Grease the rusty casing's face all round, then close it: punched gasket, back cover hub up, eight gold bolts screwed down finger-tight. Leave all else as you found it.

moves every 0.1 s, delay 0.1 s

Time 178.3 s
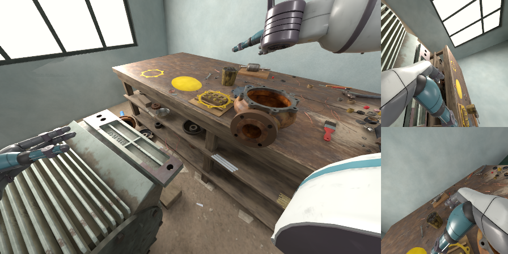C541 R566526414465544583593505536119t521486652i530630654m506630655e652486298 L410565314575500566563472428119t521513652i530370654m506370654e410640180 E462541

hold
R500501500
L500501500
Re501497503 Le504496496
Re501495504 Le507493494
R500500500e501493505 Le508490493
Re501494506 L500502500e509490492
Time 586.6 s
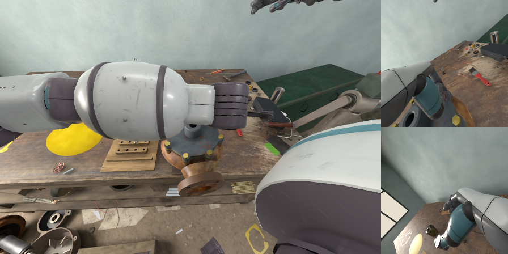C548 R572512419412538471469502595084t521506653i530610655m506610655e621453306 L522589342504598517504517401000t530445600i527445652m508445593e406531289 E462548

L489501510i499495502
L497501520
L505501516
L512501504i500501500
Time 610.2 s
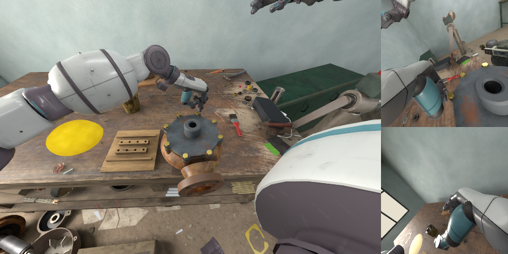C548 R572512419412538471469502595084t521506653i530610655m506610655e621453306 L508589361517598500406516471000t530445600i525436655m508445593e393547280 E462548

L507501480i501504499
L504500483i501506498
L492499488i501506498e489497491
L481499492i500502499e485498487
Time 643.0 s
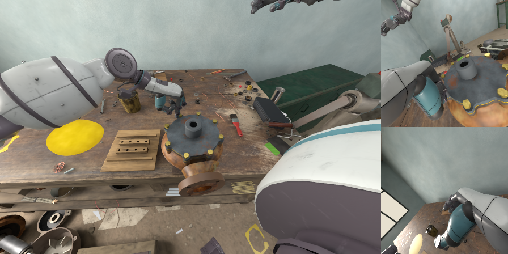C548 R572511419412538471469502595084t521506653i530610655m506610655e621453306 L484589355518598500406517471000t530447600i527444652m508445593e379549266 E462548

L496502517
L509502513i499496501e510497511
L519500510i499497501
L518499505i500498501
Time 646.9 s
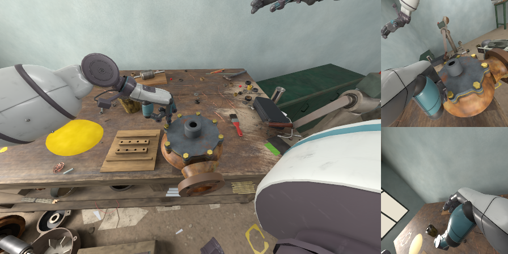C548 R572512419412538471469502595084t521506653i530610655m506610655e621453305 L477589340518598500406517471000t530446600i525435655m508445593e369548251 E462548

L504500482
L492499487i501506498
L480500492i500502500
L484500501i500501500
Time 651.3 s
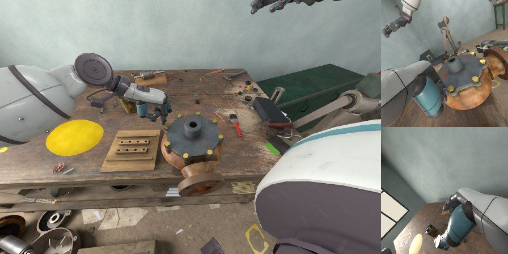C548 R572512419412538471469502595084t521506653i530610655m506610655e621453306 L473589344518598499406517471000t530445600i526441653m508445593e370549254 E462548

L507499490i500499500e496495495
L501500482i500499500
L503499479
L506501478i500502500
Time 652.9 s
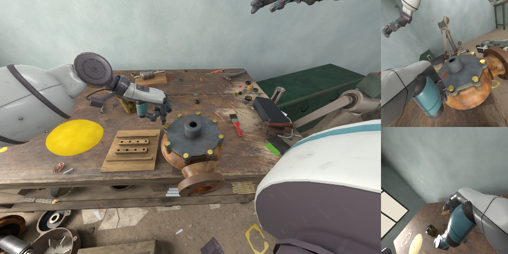C548 R572511419412538471469502595084t521506653i530610655m506610655e621453306 L473588344518598499406517471000t530446600i526441654m508445593e370549254 E462548

L508500502i500499500
hold
Li500501500
Li500500501
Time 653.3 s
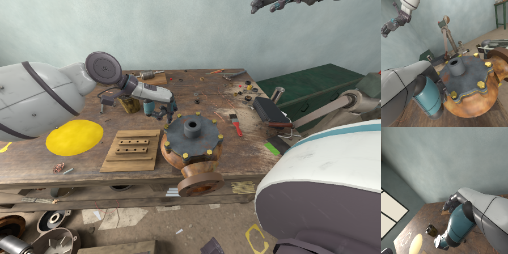C548 R572512419412538471469502595084t521506653i530610655m506610655e621453306 L476589345517598499406516471000t530445600i526440653m508445593e371548255 E462548

Li500501500
L500500499
L499500494i500501500
L499500488
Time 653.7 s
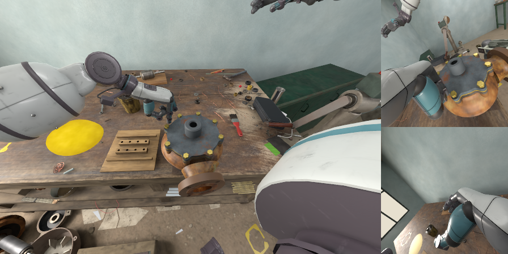C548 R572512419412538471469502595084t521506653i530610655m506610655e621453306 L476589344517598500406517471000t530446600i526440654m508445593e370548255 E462548

L501500482
L504500479
L507501478
L504500482e495496492
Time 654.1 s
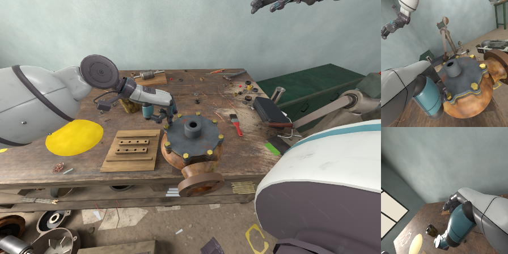C548 R572512419412538471469502595084t521506653i530610655m506610655e621453305 L478589338518598500406517471000t530445600i525435655m508445593e368548250 E462548

L492499487i501506498
L481499492i500502499
L484502501i500501500
L494501511i500499500
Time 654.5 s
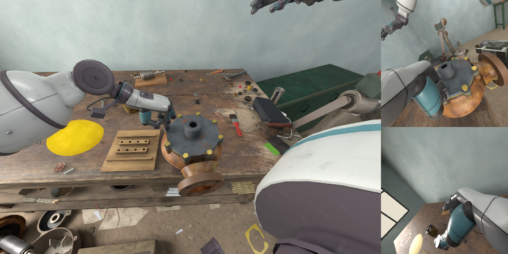C548 R572512419412538471469502595084t521506653i530610655m506610655e621454306 L474589333517598500406517471000t530446600i526441653m508445593e365549246 E462548

L498500518
L496500521i500499500
L494500520i499494503e505498509
L496501516
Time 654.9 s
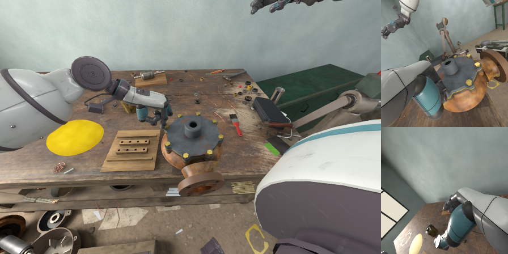C548 R572512419412538471469502595084t521506653i530610655m506610655e621454306 L472589340518598500406517471000t530446600i527447651m508445593e368549250 E462548

L507501513i498493503
L519501508i500499500
L517500499
L507500489i500501500
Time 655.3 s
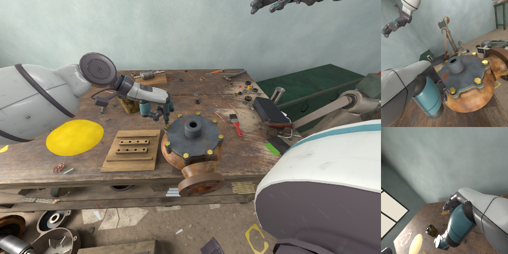C548 R572512419412538471469502595084t521506653i530610655m506610655e621453306 L476589344518598499406517471000t530445600i526440654m508445593e371549255 E462548

L501500482i500502500e492496489
L503500479
L506500480i501503499
L504500483i501506498
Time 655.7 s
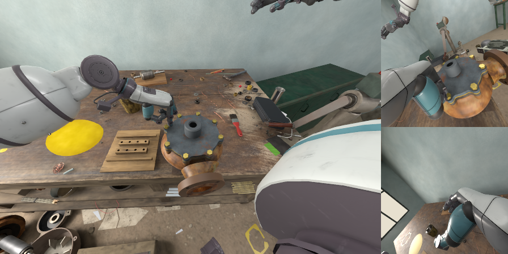C548 R572512419412538471469502595084t521506653i530610655m506610655e621453306 L478589338517598500406517471000t530445600i525435655m508445593e368548251 E462548

L492500488i501505498
L481500492i500501500
L484500501i500499500
L494500510
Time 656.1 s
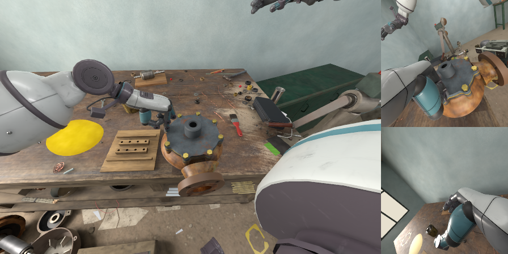C548 R572512419412538471469502595084t521506653i530610655m506610655e621453306 L474589333517598500406517471000t530446600i526441653m508445593e365549246 E462548

L499501518i500499500e506497511
L497500521
L494500521i499498501
L497502518i499497501
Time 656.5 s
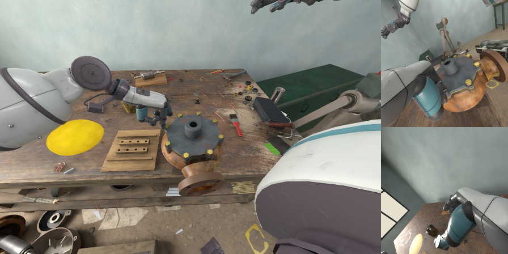C548 R572511419412538471469502595084t521506653i530610655m506610655e621453306 L472588340518598500406517471000t530448600i527445652m508445593e368548250 E462548

L508502514i499496501
L519500508
L516499498
L506500489i500501500
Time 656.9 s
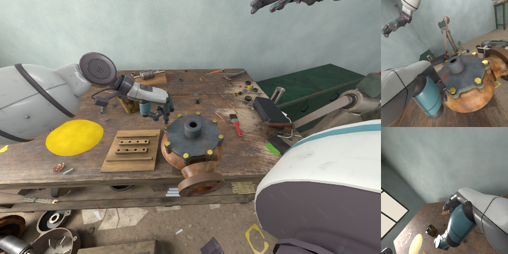C548 R572512419412538471469502595084t521506653i530610655m506610655e621453306 L476589344518598499406517471000t530445600i526440653m508445593e371549254 E462548

L501500482i500502500e493495490
L504500479i500501500
L506501480i501504499
L505501483i501508498
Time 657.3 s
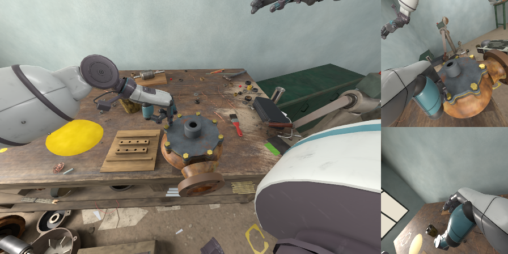C548 R572512419412538471469502595084t521506653i530610655m506610655e621453306 L478589338517598500406517471000t530445600i525434655m508445593e368547251 E462548

L493500487
L481500492
L483500501
L493500511
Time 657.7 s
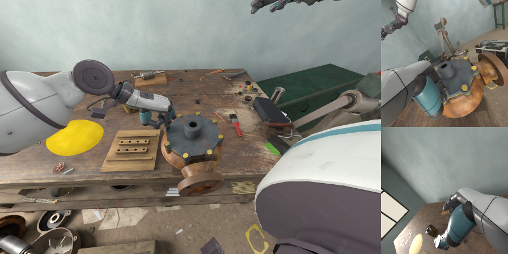C548 R572512419412538471469502595084t521506653i530610655m506610655e621453306 L474589333517598500406517471000t530445600i526441653m508445593e365549246 E462548

L499500518e507497512
L497500521
L494500520i499495502
L496502516i499493503
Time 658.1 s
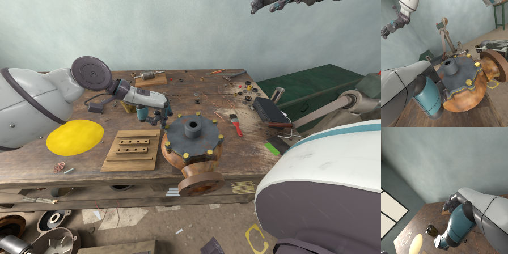C548 R572512419412538471469502595084t521506653i530610655m506610655e621454306 L472589340518598500406517471000t530446600i527446652m508445593e367549250 E462548

L507502513
L519500508i500499500
L517499499i500501500e504496507
L507500490e497494497
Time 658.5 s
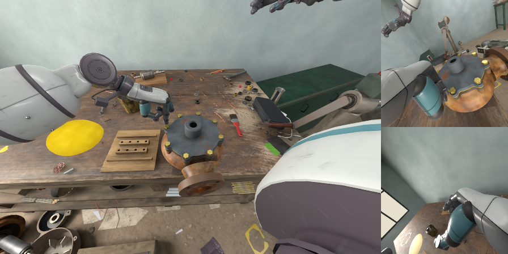C548 R572512419412538471469502595084t521506653i530610655m506610655e621453306 L476589344518598499406517471000t530446600i526440654m508445593e371549255 E462548

L501500482
L503500479
L506500479i500503499
L505500483i501504499
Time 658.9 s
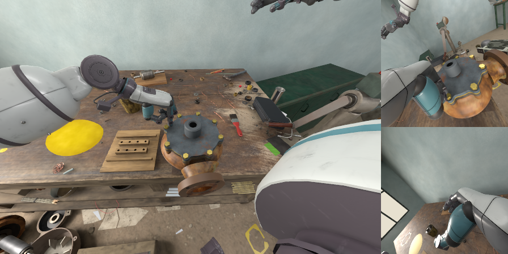C548 R572512419412538471469502595084t521506653i530610655m506610655e621453306 L478589338517598500406517471000t530445600i525434656m508445593e368547251 E462548

L493500487i501504499
L481501492i501504499
L483501501i500503499e495500491
L493500511
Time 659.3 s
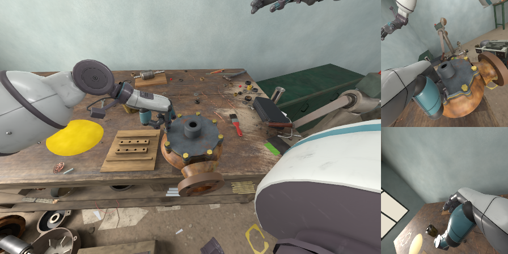C548 R572512419412538471469502595084t521506653i530610655m506610655e621453306 L474589333517598500406517471000t530445600i526440654m508445593e365548246 E462548

L498499518
L497501521
L495501520i499497501
L496501517
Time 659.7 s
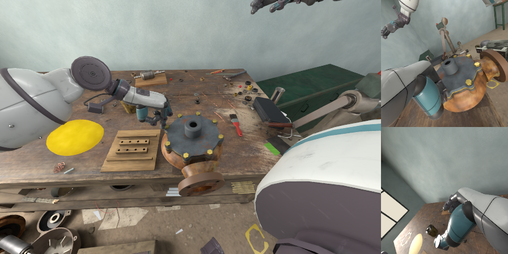C548 R572512419412538471469502595084t521506653i530610655m506610655e621453306 L472589340518598500406517471000t530446600i527446652m508445593e368549250 E462548

L508501513i499495502
L519500509i500499500e510495516
L518500505
hold
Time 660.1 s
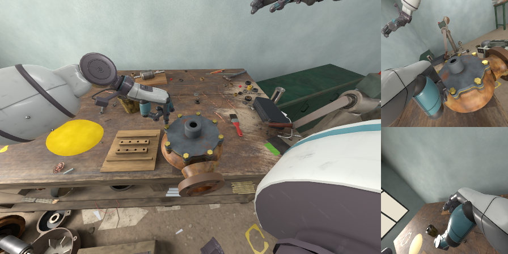C548 R572512419412538471469502595084t521506653i530610655m506610655e621453306 L476589345518598499406517471000t530446600i526441653m508445593e371548255 E462548

Li500501500
Li500502500
Li500501500
Li500499500
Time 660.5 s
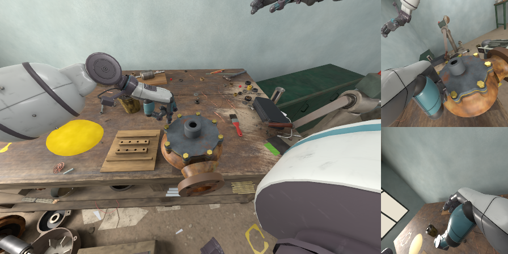C548 R572512419412538471469502595084t521506653i530610655m506610655e621453306 L476589345518598500406517471000t530445600i526441653m508445593e371548255 E462548

hold
L501500500
L501500500i500499500
hold
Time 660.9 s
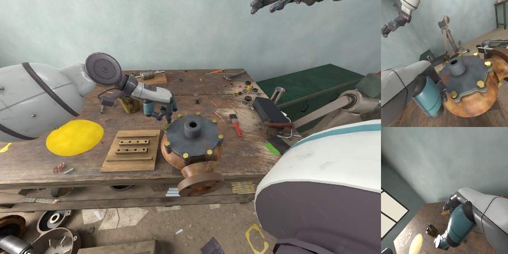C548 R572512419412538471469502595084t521506653i530610655m506610655e621453306 L476589345518598500406517471000t530446600i526441653m508445593e371548255 E462548

hold
hold
L499500494
L499500488
L501500482
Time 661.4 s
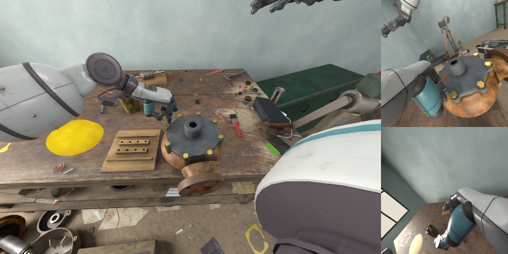C548 R572512419412538471469502595084t521506653i530610655m506610655e621453306 L476589343517598500406517471000t530446600i526441653m508445593e370548254 E462548

L504500479
L506501478i500503499
L504501481
L492500487i500503499e493497489
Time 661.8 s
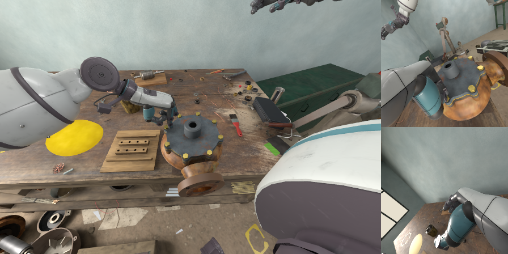C548 R572512419412538471469502595084t521506653i530610655m506610655e621454306 L478589336517598500406517471000t530446600i526440654m508445593e367548250 E462548

L481500492i500500501
L483500502
L494501510
L499500518
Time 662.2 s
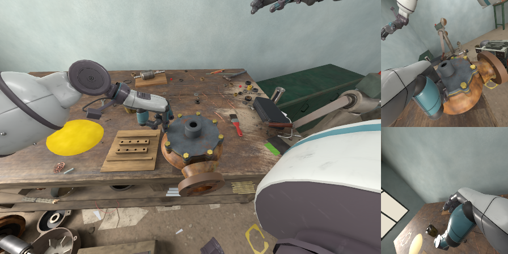C548 R572512419412538471469502595084t521506653i530610655m506610655e621453306 L473589335518598500406517471000t530446600i526441653m508445593e366548247 E462548

L497500521i499495502
L494501521i499493503
L495502517i499493503e504498507
L508502513i499494502
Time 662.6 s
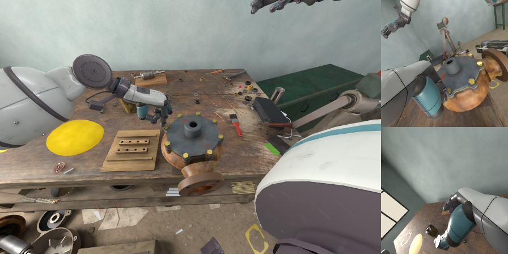C548 R572512419412538471469502595084t521506653i530610655m506610655e621453306 L471589342518598500406517471000t530445600i526442653m508445593e368549251 E462548

L519500508i500501500
L517500499i500502500
L506499490
L501499482
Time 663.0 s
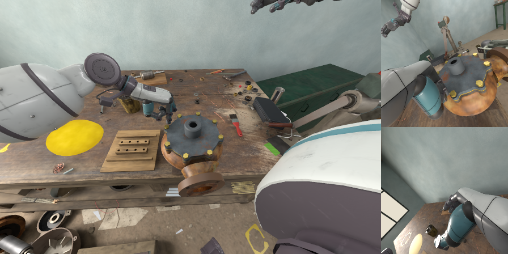C548 R572512419412538471469502595084t521506653i530610655m506610655e621453306 L476589343517598499406516471000t530445600i526440654m508445593e370548254 E462548

L503500479i500501500
L506501479i500502499e494496491
L505502483i501504499
L493500488i501505498
